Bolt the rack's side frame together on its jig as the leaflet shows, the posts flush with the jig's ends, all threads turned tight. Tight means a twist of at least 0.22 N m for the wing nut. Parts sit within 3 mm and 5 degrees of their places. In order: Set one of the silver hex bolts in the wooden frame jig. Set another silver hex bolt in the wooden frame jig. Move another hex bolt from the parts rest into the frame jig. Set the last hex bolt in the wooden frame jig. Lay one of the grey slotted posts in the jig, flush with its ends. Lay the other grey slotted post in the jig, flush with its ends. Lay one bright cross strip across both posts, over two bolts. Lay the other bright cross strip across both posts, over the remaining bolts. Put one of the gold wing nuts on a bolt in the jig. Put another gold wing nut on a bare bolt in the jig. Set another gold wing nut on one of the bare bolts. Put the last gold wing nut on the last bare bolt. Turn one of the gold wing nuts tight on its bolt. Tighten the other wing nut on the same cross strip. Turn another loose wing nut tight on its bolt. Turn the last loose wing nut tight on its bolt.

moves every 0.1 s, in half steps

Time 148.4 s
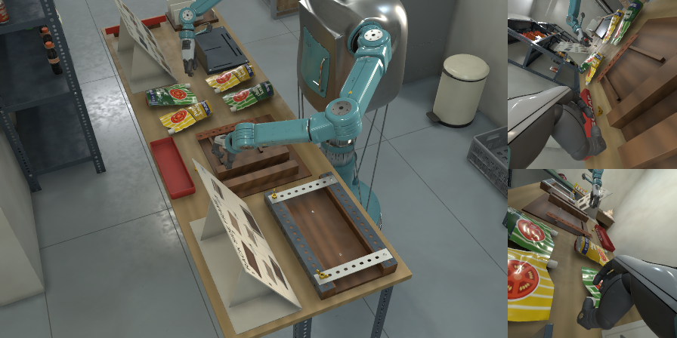C545 R426822712510599491487492401018t517524606i517570608m506543574e481751771 L460810570476597494553509416011t518471606i517435608m506457574e553748544

R461532589498476496500 L399514570499506503500e395516563
R475526559499484498500 L399522570500508500500
R484518534500490500500 L416528559500506500500
R492514518 L441530543499504503500
R498508508502498499500 L468528524499502503500
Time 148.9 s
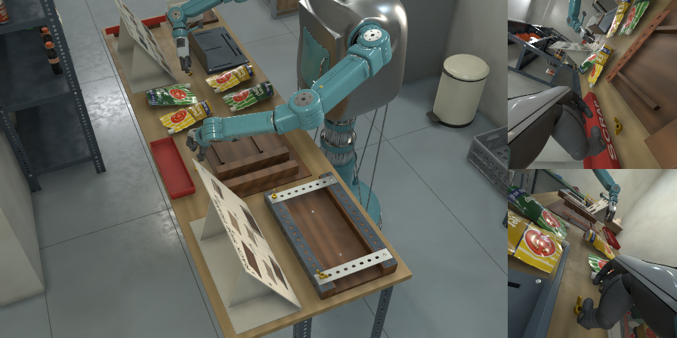C545 R420827725512599490498490400018t517524606i517570608m506543574e476757763 L438816585475597496549509413011t518471606i517435608m506457574e529753563

R499504503 L485522510
L495516503
R500502500
hold
L502500499
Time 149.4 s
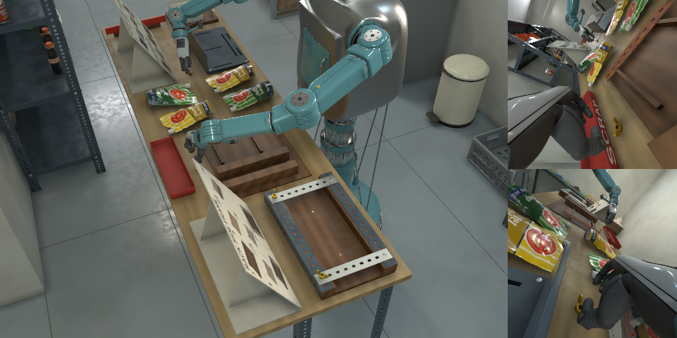C545 R420828725512599491498491400018t517524606i517570608m506543574e476757762 L437819585475597496549509413011t518471606i517435608m506457574e527756566

hold
hold
hold
R499496498500508500500
R497492499501520502500
R497490499501530502500
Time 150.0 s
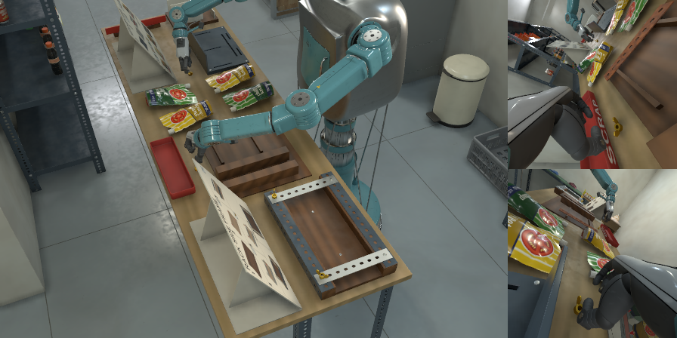C545 R420827724512599491494491401018t517524606i517570608m506543574e478756765 L437819585475597496549509413011t518471606i517435608m506457574e527756566

R497488499499538503500
R494484497499548503500e531470549
R492480498501556502500
R492478498501562502500
R494480497501562502500
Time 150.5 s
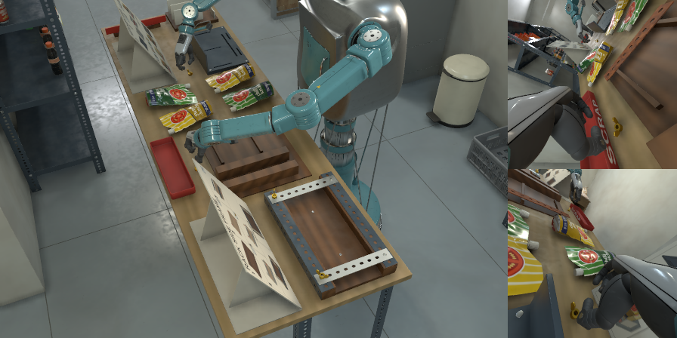C545 R419823724506599488454492411018t517524606i517570608m506543574e486749777 L437819585475597496549509413011t518471606i517435608m506457574e527756566

R494482497501556502500
R494482497501548502500
R494484497501546502500
R495484498500544500500
R496484500500544500500
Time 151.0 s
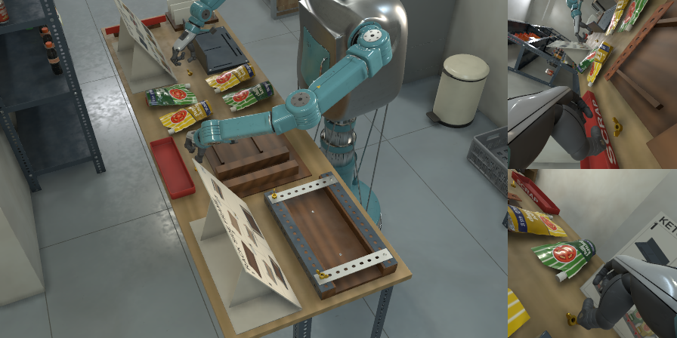C545 R417819723498599489419492442018t517524606i517570608m506543574e490743782 L437819585475597496549509413011t518471606i517435608m506457574e527756566

R496486502501548502500
R494484506501556502500
R497484511503562501500
R500486516503564501500
R505496518503562501500
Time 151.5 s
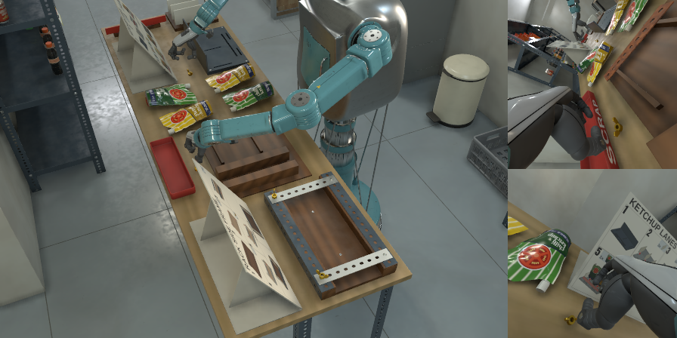C545 R416814725493599493401492492018t517524606i517570608m506543574e490743782 L437819585475597496549509413011t518471606i517435608m506457574e527756566

R507506517503562501500
R508514511503562501500
R508518507503562501500
R509520504504562498500
R508520502504562498500e461522453
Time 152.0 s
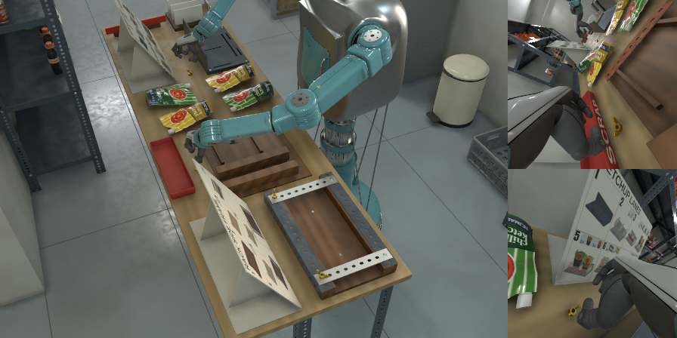C545 R418817728490599499409491541018t517524606i517570608m506543574e484749775 L437819585475597495549509413011t518471606i517435608m506457574e527756566

R508522502504562498500e462522450
R505522502504562498500e466524448
R505522502501560497500e470528448
R505522502501560497500e472526447
R506522503503562496500
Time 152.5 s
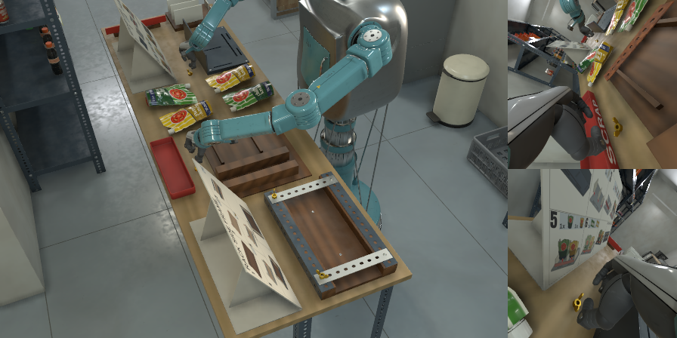C545 R420823729494600506450492586018t517524606i517570608m506543574e475755761 L437819585475597496549509413011t518471606i517435608m506457574e527756566

R505520502503562496500
R505518502501552497500
R504514503500536500500
R501508502500520500500
R501504502502512499500
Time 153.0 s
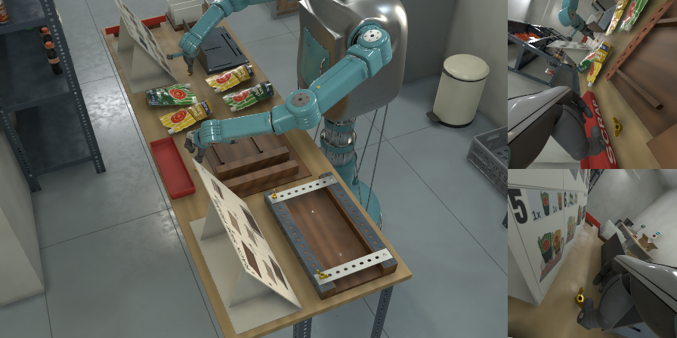C545 R421827730499600508488492599018t517524606i517570608m506543574e472761751 L437819585475597495549509413011t518471606i517435608m506457574e527756566

R500502500
R500502500500502500500
hold
hold
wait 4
R499518498
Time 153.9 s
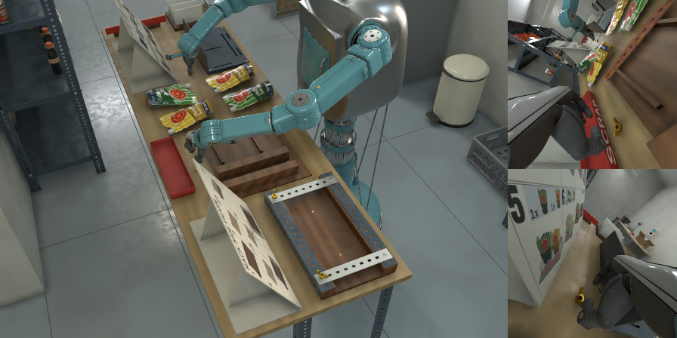C545 R421828730499600509491491599018t517524606i517570608m506543574e471761751 L437819585475597496549509413011t518471606i517435608m506457574e527756566

R496536497
R496538497
R499530498
R502522499
R500512500
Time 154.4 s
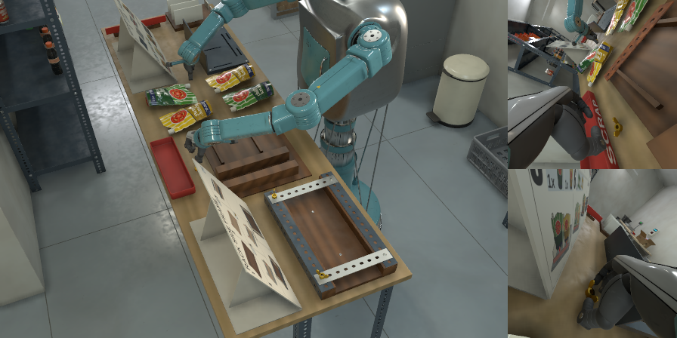C545 R421836729499600509491491599018t517524606i517570608m506543574e472765747 L437819585475597496549509413011t518471606i517435608m506457574e527756566

R498504501
R500502500
Rt501500501
hold
Rt501502501i500497500
Rt500504500i500495500
hold
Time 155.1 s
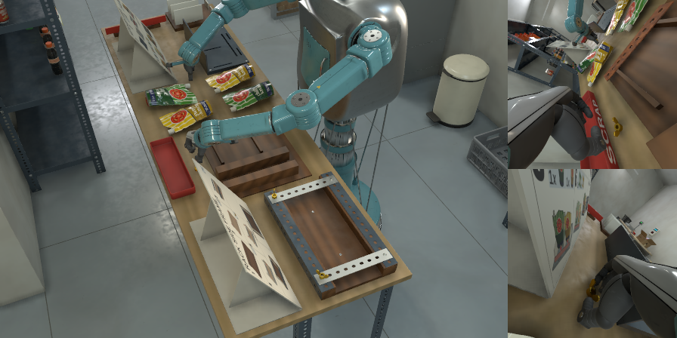C545 R421836729499600508491491599016t517525606i517568608m506543574e472765747 L437819585475597496549509413011t518471606i517435608m506457574e527756566

Rt501504500i501495500
Ri501495500
Ri501495500
Rt500502500i500495500
Rt500503500i500495500
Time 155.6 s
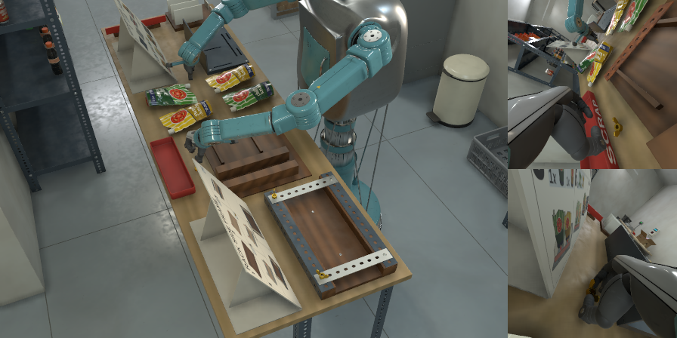C545 R421836729499600509491491599007t518530606i518560608m506543574e472765747 L437819585475597496549509413011t518471606i517435608m506457574e527756566

Rt500504500i500495500
Rt500500499i500499499
Rt500502499i500498498m500500498
Rm500500497
Rt501503499i501496498m500500497
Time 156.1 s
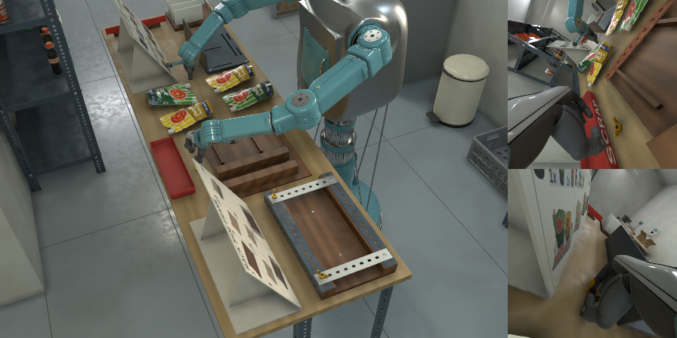C545 R421837729499600509491491599004t518532606i518559608m506543572e472765747 L437819585475597496549509413011t518471606i517435608m506457574e527756566

Rm500500497
Rt500502499m500500497
Rm500500497
Rm500500497
L500502500t500503501i500497500
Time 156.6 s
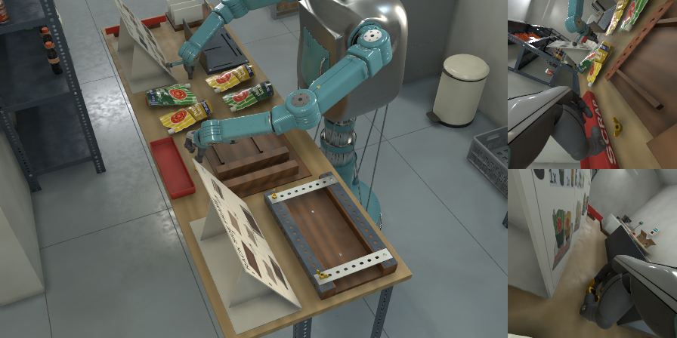C545 R421836729499600509491491599004t518533606i519559608m506543568e472765747 L437819585475597496549509413011t518471606i517435608m506457574e527756566

R500492500m500500497 L499514503t499505501i499496500
R500484500 L498528505
R498472501e495482507 L498534505t500502500i500498500
R500462500 L499532503
R500450500 L499524503
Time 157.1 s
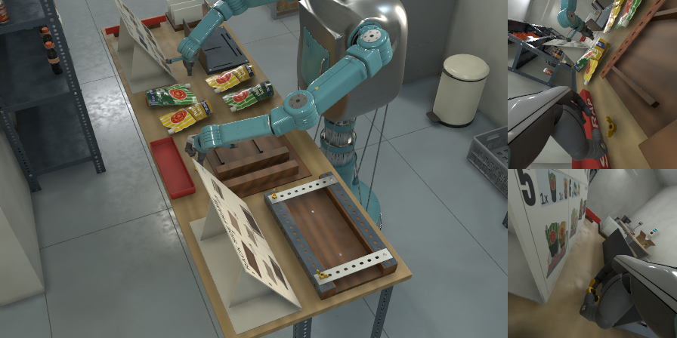C545 R421831730499600509491491599004t518533606i519559608m506543565e471762749 L437825586475597496549509413017t517476607i517431608m506456574e526759569

R500446500 L501514502
R500456500 L499506503
R500472500 L500504500
R500488500 L500502500
hold
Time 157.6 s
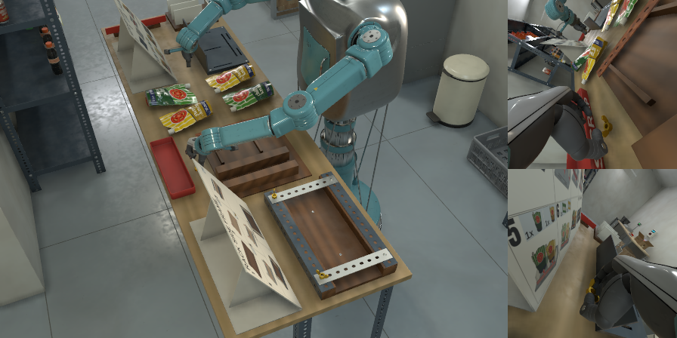C545 R421822730499600509491491599004t518533606i519559608m506543565e471758752 L437827586475597496549509413017t517476607i517430608m506456574e525761571

hold
hold
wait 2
L500518500
L502534499
L502538499
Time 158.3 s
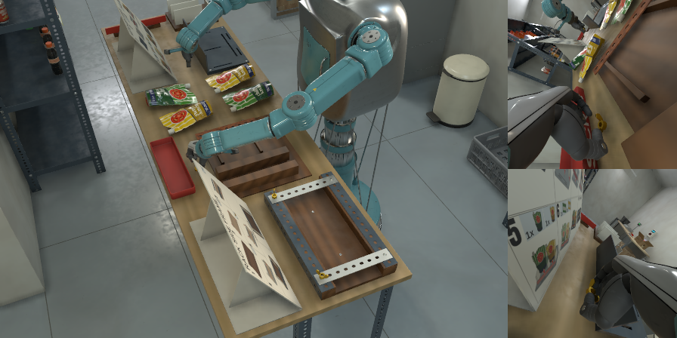C545 R421822729499600509491491599004t518533606i519559608m506543565e471758751 L437832586475597496549509413017t517476607i517430608m506456574e525763573

L500530500
L500522500
L500512500
L500506500
hold
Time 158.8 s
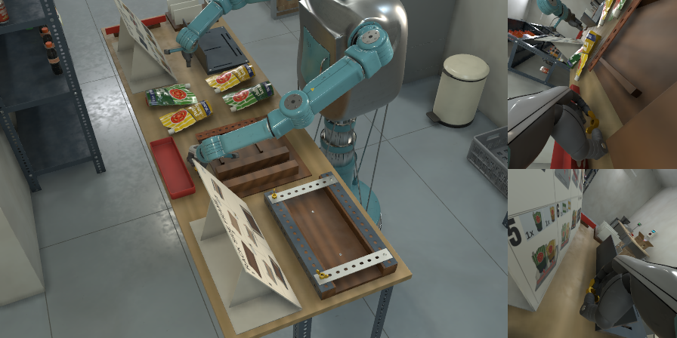C545 R421822729499600509491491599004t518533606i519559608m506543565e471758751 L437836586475597496549509413017t517476607i517430608m506456574e523765577

hold
Lt500497500i500503500
L498502501t500495500i500505500
Li500505500
Li501505500
Li501505500
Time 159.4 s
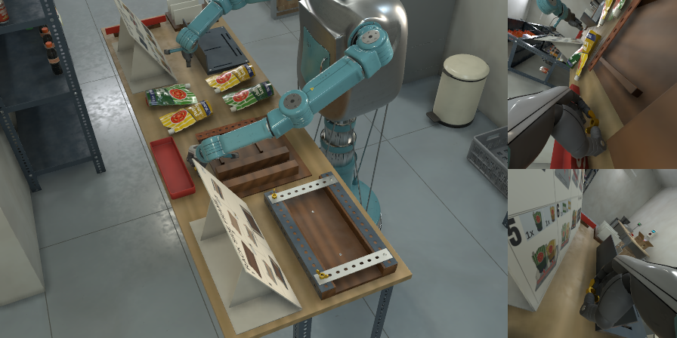C545 R421822730499600509491491599004t518533606i519559608m506543565e471758751 L437836586475597495549509413010t517471606i518436608m506456574e522765578

Lt501498500i501505500
Lt501498500i501506500
Lt500497500i500506500
Lt500499500i500501499
Lt500499499i500502498m500500499
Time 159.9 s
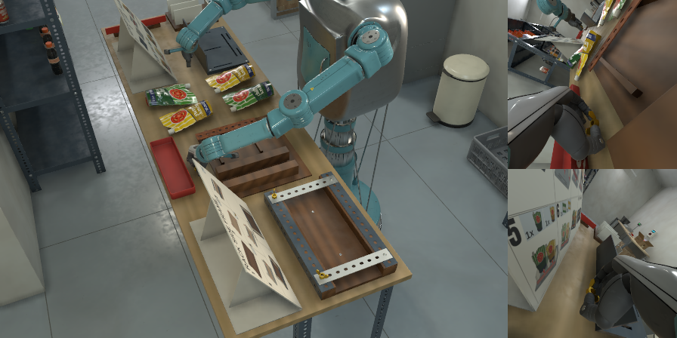C545 R421822730499600509491491599004t518533606i519559608m506543565e471758751 L437836586475597496549509413005t517469607i518442609m506456574e523765578

L500502500t501497498i501503497m500500497
hold
Li501504498m500500497
Li500504499m500500497
Lm500500497
